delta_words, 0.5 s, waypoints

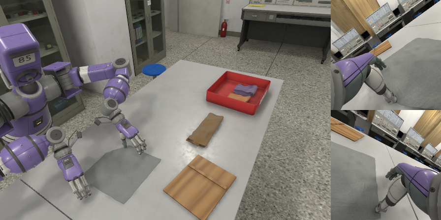R -353 722 508, 13 99 -7, 54 -13 -83, 89, tips 15 -5 124, 21 99 125, 4 99 125, -12 99 122. L -182 717 695, 14 98 -15, -79 20 58, 88, tips 16 5 125, 21 -99 125, 4 -98 125, -13 -99 122. Base. Camera 1543, -2 59 81, 100 4 0

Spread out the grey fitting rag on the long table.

R right 8 up 15 near 1 ccw 2 close 1t501502500i500500500m500500500r500500500 L right 2 up 12 near 2 tipaway 1 tipleft 1 open 1t498501499m500500500r500500500 B500500500
